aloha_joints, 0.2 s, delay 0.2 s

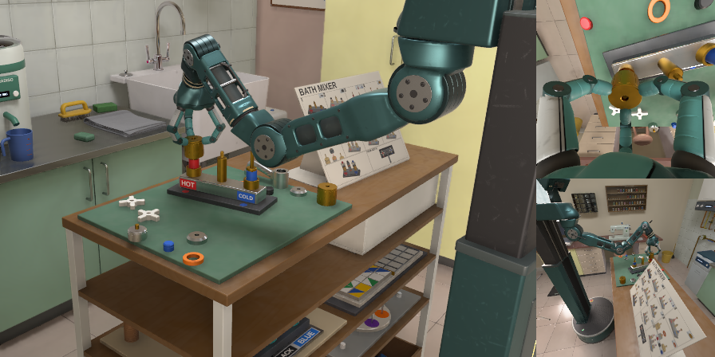R joints -8 56 79 -22 -98 -155, 658 40 138, 3 0 -100, -89 45 -2, 40, tips 0 -29 137, 24 14 136, -24 14 136. Torso joints 612. Base. Camera -417 900 568, 65 -68 -35, -71 -70 4
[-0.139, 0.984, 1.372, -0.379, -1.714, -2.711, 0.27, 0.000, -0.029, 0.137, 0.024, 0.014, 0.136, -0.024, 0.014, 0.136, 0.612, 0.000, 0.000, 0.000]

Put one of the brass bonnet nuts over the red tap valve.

[-0.138, 0.933, 1.370, -0.376, -1.663, -2.691, 0.17, 0.000, -0.016, 0.130, 0.008, 0.002, 0.125, -0.008, 0.002, 0.125, 0.612, 0.000, 0.000, 0.000]
